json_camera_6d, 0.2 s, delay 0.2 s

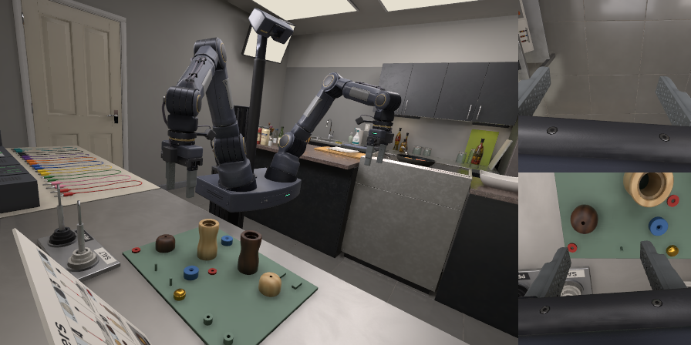R -209 42 677, -12 96 25, 80 24 -55, 72. L 443 -44 985, -11 96 25, 70 -10 70, 110. Base. Camera 1291, 11 -96 -25
{"right": {"position": [-0.209, 0.042, 0.677], "rotation": [0.590, -0.132, 0.797, 0.799, 0.238, -0.552], "gripper": 0.072}, "left": {"position": [0.443, -0.044, 0.985], "rotation": [-0.703, -0.253, 0.665, 0.703, -0.101, 0.704], "gripper": 0.110}, "base": [0.000, 0.000, 0.000]}

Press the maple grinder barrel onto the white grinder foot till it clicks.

{"right": {"position": [-0.141, 0.100, 0.694], "rotation": [0.591, -0.135, 0.795, 0.799, 0.237, -0.553], "gripper": 0.072}, "left": {"position": [0.443, -0.044, 0.984], "rotation": [-0.703, -0.252, 0.665, 0.703, -0.100, 0.705], "gripper": 0.110}, "base": [0.000, 0.000, 0.000]}
